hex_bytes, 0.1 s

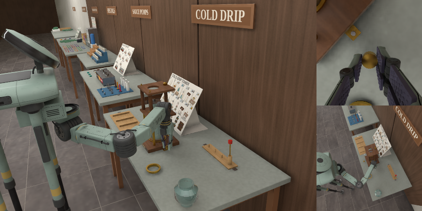R -1 794 1329, 2 100 7, 93 0 -37, 23. Base. Camera 854, -3 38 93, 100 7 0

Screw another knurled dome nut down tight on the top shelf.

7EF8197538017FF7F2E28800800800
